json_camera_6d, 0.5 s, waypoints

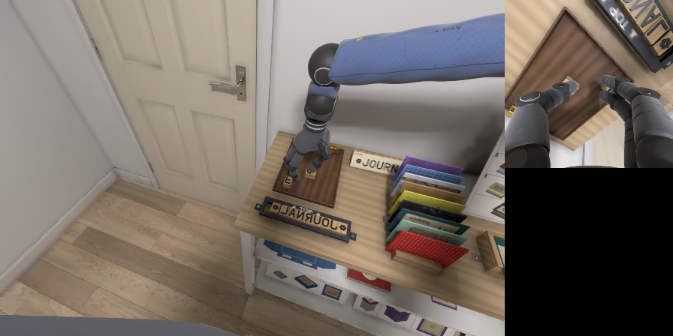R 175 6 801, 0 69 73, -95 23 -22, 40, tips 0 -32 176, 15 31 178, -15 30 178. Base. Camera 664, 0 -68 -73
{"arm": {"position": [0.175, 0.006, 0.801], "rotation": [0.321, 0.689, -0.650, -0.947, 0.231, -0.223], "gripper": 0.040, "thumb": [0.000, -0.032, 0.176], "index": [0.015, 0.031, 0.178], "middle": [-0.015, 0.030, 0.178]}, "base": [0.000, 0.000, 0.000]}

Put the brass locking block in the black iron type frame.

{"arm": {"position": [0.271, -0.073, 0.874], "rotation": [-0.202, 0.716, -0.668, -0.979, -0.147, 0.139], "gripper": 0.040, "thumb": [0.000, -0.032, 0.177], "index": [0.015, 0.031, 0.178], "middle": [-0.015, 0.031, 0.178]}, "base": [0.000, 0.000, 0.000]}
